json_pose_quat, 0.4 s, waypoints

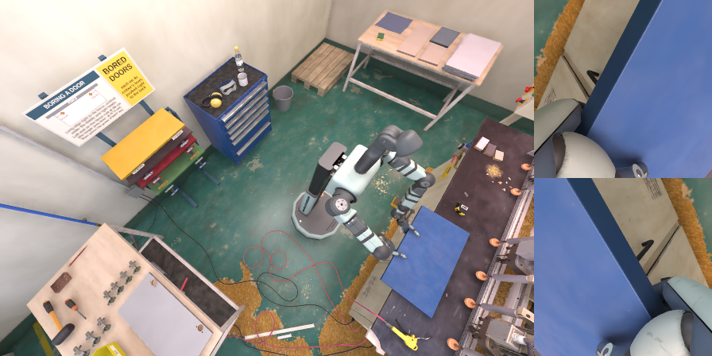R 598 -79 11, 97 18 14, 14 2 -99, 19, tips 13 26 103, 17 57 105, 4 57 105, -11 56 102. L 600 98 13, 98 -16 13, -13 -2 99, 19, tips 13 -27 103, 17 -59 106, 3 -58 105, -11 -57 102. Base. Camera 30 -596 1390, -32 26 -91, 76 65 -8
{"right": {"position": [0.598, -0.079, 0.011], "rotation": [0.578, -0.507, 0.417, -0.485], "gripper": 0.019, "thumb": [0.013, 0.026, 0.103], "index": [0.017, 0.057, 0.105], "middle": [0.004, 0.057, 0.105], "ring": [-0.011, 0.056, 0.102]}, "left": {"position": [0.600, 0.098, 0.013], "rotation": [0.564, 0.512, 0.416, 0.497], "gripper": 0.019, "thumb": [0.013, -0.027, 0.103], "index": [0.017, -0.059, 0.106], "middle": [0.003, -0.058, 0.105], "ring": [-0.011, -0.057, 0.102]}, "base": [0.000, 0.000, 0.000]}

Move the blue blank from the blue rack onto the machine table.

{"right": {"position": [0.583, -0.079, 0.012], "rotation": [0.571, -0.514, 0.425, -0.479], "gripper": 0.051, "thumb": [0.013, 0.007, 0.104], "index": [0.018, 0.073, 0.105], "middle": [0.004, 0.073, 0.105], "ring": [-0.011, 0.073, 0.102]}, "left": {"position": [0.585, 0.098, 0.013], "rotation": [0.560, 0.517, 0.422, 0.491], "gripper": 0.053, "thumb": [0.013, -0.007, 0.104], "index": [0.017, -0.074, 0.105], "middle": [0.003, -0.074, 0.105], "ring": [-0.011, -0.073, 0.102]}}
